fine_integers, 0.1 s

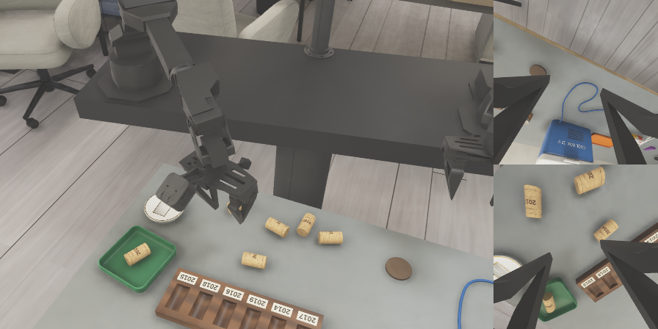R 493 -113 90, 4 14 -99, 49 86 14, 63. L 407 314 136, 22 0 -98, -1 100 -1, 66. Camera 976 23 685, -71 -15 -69, -21 98 1
49336,-11304,8976,7928,30244,2323,6284,40658,31354,13607,-155,29239,-84,6600

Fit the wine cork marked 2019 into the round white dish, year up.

48131,-8833,9443,11254,29317,2814,6284,40718,31901,13504,-256,29171,-118,6600
